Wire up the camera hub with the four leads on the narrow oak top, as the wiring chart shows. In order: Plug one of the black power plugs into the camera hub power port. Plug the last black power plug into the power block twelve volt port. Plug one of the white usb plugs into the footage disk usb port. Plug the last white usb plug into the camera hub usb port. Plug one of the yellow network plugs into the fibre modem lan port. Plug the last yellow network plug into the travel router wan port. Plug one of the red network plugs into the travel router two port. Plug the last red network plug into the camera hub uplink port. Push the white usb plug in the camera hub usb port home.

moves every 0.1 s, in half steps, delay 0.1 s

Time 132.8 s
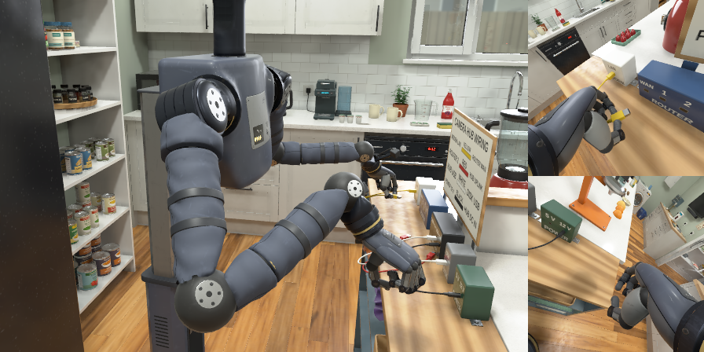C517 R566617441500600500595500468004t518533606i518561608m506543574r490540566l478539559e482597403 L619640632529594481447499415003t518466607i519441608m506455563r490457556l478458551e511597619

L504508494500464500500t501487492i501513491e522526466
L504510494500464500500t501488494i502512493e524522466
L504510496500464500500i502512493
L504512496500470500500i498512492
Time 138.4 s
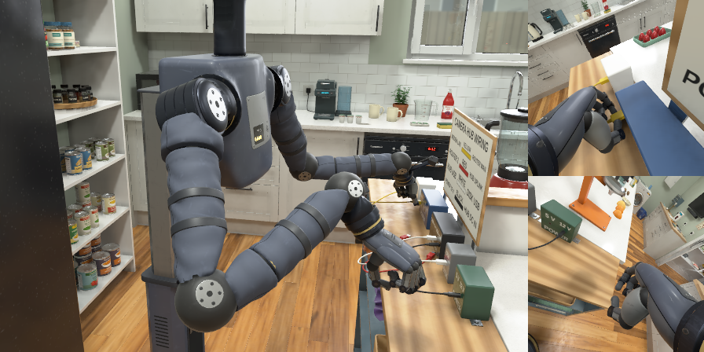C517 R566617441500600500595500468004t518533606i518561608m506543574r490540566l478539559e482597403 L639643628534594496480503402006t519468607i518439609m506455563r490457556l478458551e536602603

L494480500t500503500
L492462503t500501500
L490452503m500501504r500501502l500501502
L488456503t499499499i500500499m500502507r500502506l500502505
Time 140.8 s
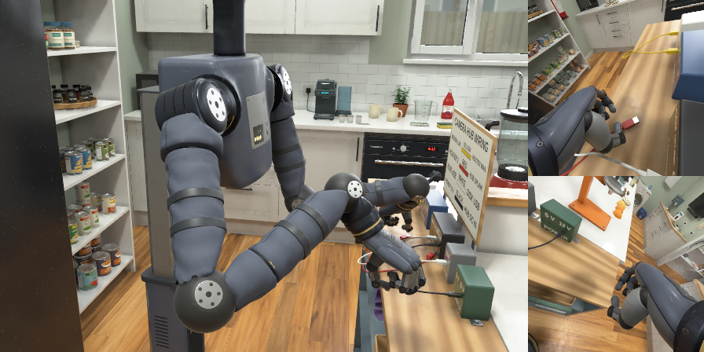C517 R566617441500600500595500468004t518533606i518561608m506543574r490540566l478539559e482596403 L608643570528594518555500416010t517471606i518435608m506456574r490460566l479461559e531614554

hold
hold
hold
L511510507
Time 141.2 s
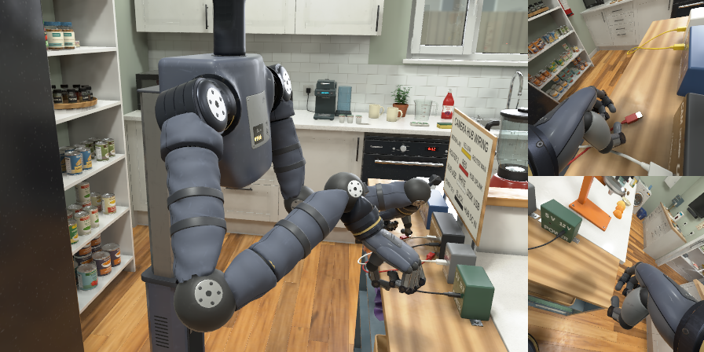C517 R566617441500600500595500468004t518533606i518561608m506543574r490540566l478539559e482596403 L607643569528594519556500417010t517471606i518435608m506456574r490460566l479461559e530614553

L521520515
L525528516
L521530513
L513530509
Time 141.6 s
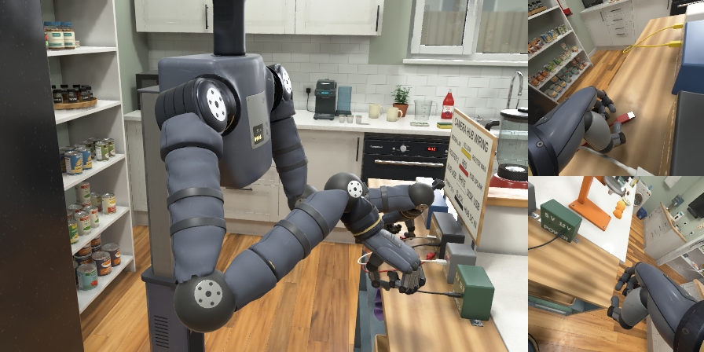C517 R566617441500600500595500468004t518533606i518561608m506543574r490540566l478539559e482596403 L612649572528594519556500417010t517471606i518435608m506456574r490460566l479461559e534613554

L504524504
L502514500
hold
hold
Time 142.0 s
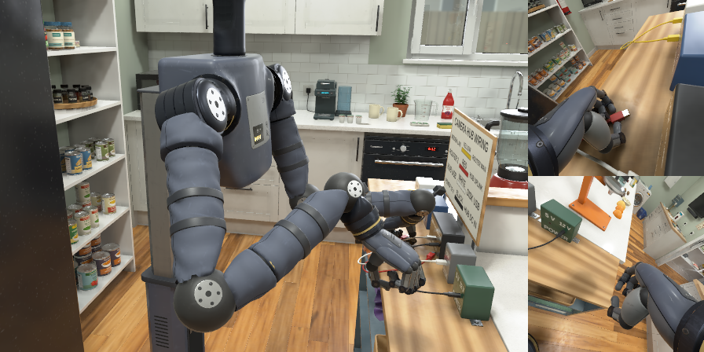C517 R566617441500600500595500468004t518533606i518561608m506543574r490540566l478539559e482596403 L612652573528594519556500417010t517471606i518435608m506456574r490460566l479461559e534612554

Lt500501501
Lt500497501i500504500
Lt500496500i500505500
L500504500t500496500
Lt500497500i501505500
Li501505500
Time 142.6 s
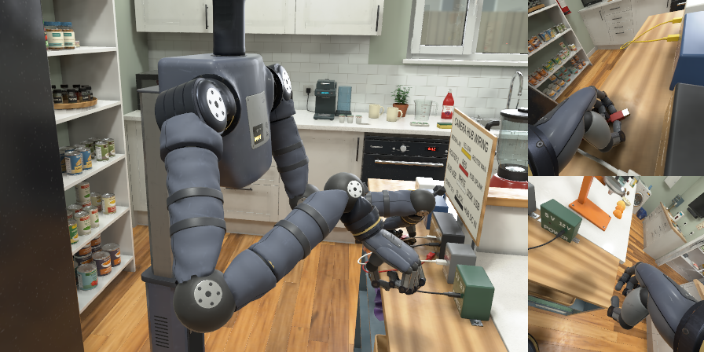C517 R566617441500600500595500468004t518533606i518561608m506543574r490540566l478539559e482596403 L613652572529594519556500417004t518467606i518439608m506456574r490460566l479461559e534613554

Lt500498499i501504498
Lt501488493i502512492m500500498r500500498l500499498
Lt502478486i504519485m500500497r500500497l501500497
Lt503476485i505521484m500500497l501500497
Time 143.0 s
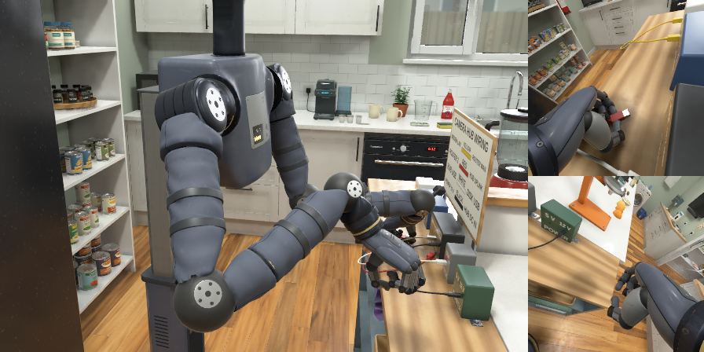C517 R566617441500600500595500468004t518533606i518561608m506543574r490540566l478539559e482596403 L613652572529594519556500417003t518467606i518441607m507456572r490460564l479461558e534613554

Lt503474484i505524484m500500497r500500497l501499497
Li505524483m500500497r500500497l501500498
Lt503475483m500500497l500500498
Li505524482m500500497r500500497l500500498
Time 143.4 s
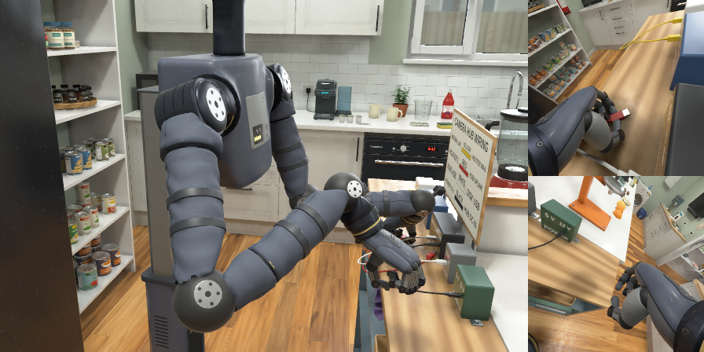C517 R566617441500600500595500468004t518533606i518561608m506543574r490540566l478539559e482596403 L612652572529594519556500417003t518466606i519441608m507456569r491460561l479460555e534613554

hold
Lm500500497r499499497l500499498
hold
Lm500500497l500499498
L500500502m500499498r500499499
